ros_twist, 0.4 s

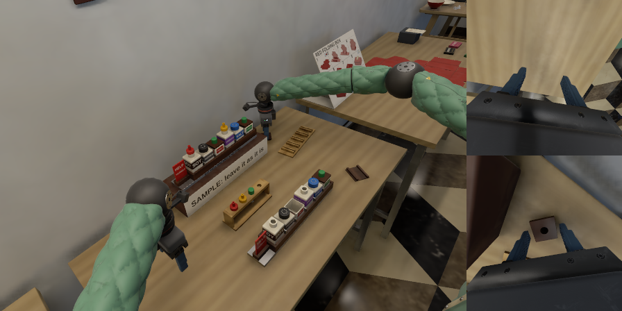R 1024 -197 31, 0 0 -100, 80 -60 0, 59. L 642 455 183, 0 0 -100, -99 -16 0, 70. Camera 216 522 807, 64 -42 -64, -60 -79 -9

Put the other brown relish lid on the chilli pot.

right_twist: {linear: {x: 0.001, y: -0.002, z: -0.022}, angular: {x: 0.00, y: 0.01, z: -0.03}}
right_gripper: {position: 0.042}
left_twist: {linear: {x: 0.000, y: 0.000, z: 0.000}, angular: {x: 0.00, y: 0.00, z: 0.00}}
left_gripper: {position: 0.070}
